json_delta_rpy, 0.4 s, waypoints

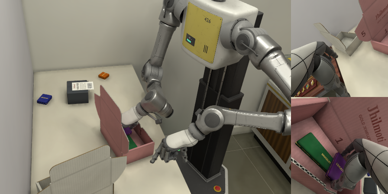R 497 -13 41, -3 -41 -91, 100 -8 0, 52, tips 12 9 134, 16 105 136, 7 49 68, -11 46 60. L 525 349 197, 8 -3 -100, -93 37 -9, 74, tips 9 10 133, 16 -113 134, 7 -47 80, -11 -43 71. Base. Camera 1082 924 1037, -48 -65 -58, -83 56 7

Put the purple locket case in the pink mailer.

{"right": {"position": {"x": 0.0, "y": 0.0, "z": -0.9}, "rotation": {"roll": 0.1, "pitch": 0.0, "yaw": 0.0}, "grip": 0.51, "thumb": {"thumb_x": -0.2, "thumb_y": -2.6, "thumb_z": -0.1}, "index": {"index_x": -0.1, "index_y": 1.2, "index_z": -0.1}, "middle": {"middle_x": 0.1, "middle_y": -0.8, "middle_z": 0.1}, "ring": {"ring_x": 0.0, "ring_y": -0.4, "ring_z": 0.1}}, "left": {"position": {"x": 0.1, "y": 0.1, "z": -0.2}, "thumb": {"thumb_x": -0.3, "thumb_y": -0.6, "thumb_z": 0.1}, "index": {"index_x": 0.0, "index_y": 0.1, "index_z": 0.1}, "middle": {"middle_x": 0.0, "middle_y": 0.1, "middle_z": -0.4}, "ring": {"ring_x": 0.0, "ring_y": -0.3, "ring_z": -0.2}}, "base": {"forward": 0.1, "left": 0.0, "turn_left": 0.0}}
